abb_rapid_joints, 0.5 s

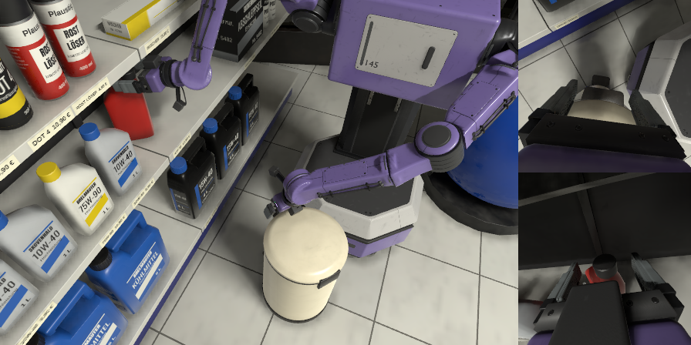R joints 148 18 -31 123 35 72 -36, 369 -648 732, 10 -97 -23, -99 -10 0, 94. L joints 63 -16 64 51 86 57 -81, 358 -192 363, -22 -29 -93, -79 61 0, 94. Torso joints 446. Camera 969 -9 1292, -59 -25 -77, -40 92 1
T_ROB_R: MoveAbsJ [148.5,17.5,-30.9,122.9,35.4,72.4,-36.5], vmax, fine, tool0;
T_ROB_R: g_MoveTo 94.0;
T_ROB_L: MoveAbsJ [62.8,-16.0,63.9,50.7,86.5,57.3,-80.7], vmax, fine, tool0;
T_ROB_L: g_MoveTo 94.0;
Set_torso [446.5];

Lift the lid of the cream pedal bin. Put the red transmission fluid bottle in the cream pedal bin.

T_ROB_R: MoveAbsJ [148.4,18.0,-31.4,122.2,35.2,71.8,-36.5], vmax, fine, tool0;
T_ROB_R: g_MoveTo 60.4;
T_ROB_L: MoveAbsJ [62.2,-16.5,63.9,49.6,86.6,57.2,-81.3], vmax, fine, tool0;
T_ROB_L: g_MoveTo 70.3;
